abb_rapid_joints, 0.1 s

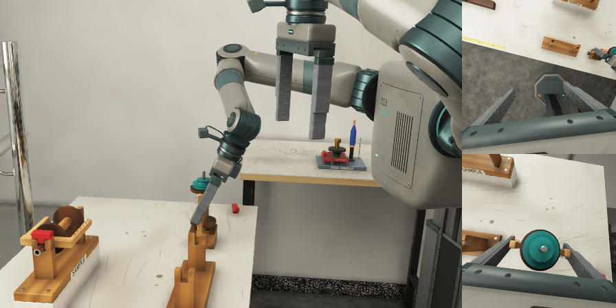R joints 101 43 -118 134 -123 78 -67, 539 -227 951, 41 -12 -91, -27 -96 0, 128. L joints 121 44 -80 120 -54 104 -90, 424 200 1278, 0 0 -100, 13 -99 0, 128. Torso joints 745. Base. Camera 697 1009 1461, -18 -94 -28, -98 18 3
T_ROB_R: MoveAbsJ [100.8,43.1,-117.9,133.9,-123.3,78.5,-67.2], vmax, fine, tool0;
T_ROB_R: g_MoveTo 127.6;
T_ROB_L: MoveAbsJ [121.1,44.2,-80.0,119.8,-54.1,104.5,-90.4], vmax, fine, tool0;
T_ROB_L: g_MoveTo 128.0;
Set_torso [745.0];
Set_base [0.0,0.0,0.0];

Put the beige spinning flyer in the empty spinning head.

T_ROB_R: MoveAbsJ [100.3,43.2,-118.0,133.6,-123.9,78.2,-67.2], vmax, fine, tool0;
